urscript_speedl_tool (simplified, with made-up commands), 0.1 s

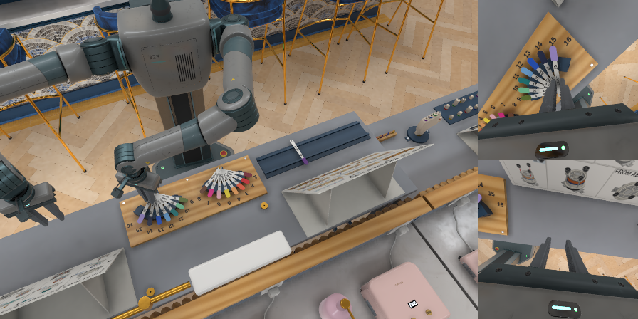R -583 954 379, 0 100 0, -92 0 -40, 38. L -307 1015 480, 0 100 0, -96 0 28, 10. Base. Camera 1067, 1 85 53, 100 -1 0

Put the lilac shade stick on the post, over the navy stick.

right: speedl(in_tool([0.000, 0.000, 0.000, 0.00, 0.00, 0.00]), a=5)
right: rq_move(180)
left: speedl(in_tool([0.000, 0.004, 0.020, 0.00, 0.00, 0.00]), a=5)
left: rq_move(255)
set_base([0.000, 0.000, 0.00])
